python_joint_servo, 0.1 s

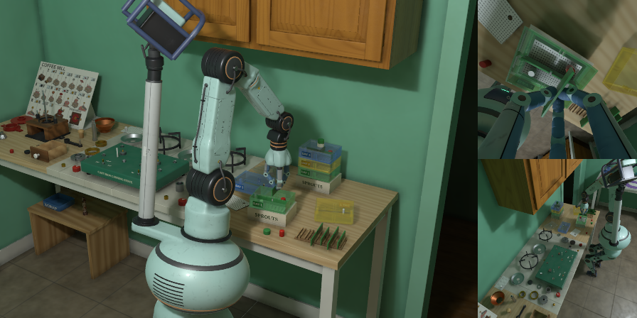R joints 14 -4 134 4 40 65, 280 -73 134, 0 1 -100, 12 -99 -1, 1, tips 0 -9 147, 6 6 145, -6 5 145. Torso joints 212. Base. Camera -1469 -986 1116, 78 48 -41, 52 -85 0
arm.servo_j([0.252, -0.076, 2.344, 0.076, 0.707, 1.141])
arm.gripper.move(0.001)
arm.move_thumb(0.000, -0.009, 0.147)
arm.move_index(0.006, 0.006, 0.145)
arm.move_middle(-0.006, 0.005, 0.145)
torso.move(0.212)
base.move(0.000, 0.000, 0.000)

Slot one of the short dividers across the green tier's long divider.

arm.servo_j([0.215, -0.045, 2.351, 0.108, 0.668, 1.151])
arm.gripper.move(0.000)
arm.move_thumb(0.000, 0.006, 0.139)
arm.move_index(-0.008, -0.005, 0.135)
arm.move_middle(0.007, -0.004, 0.135)
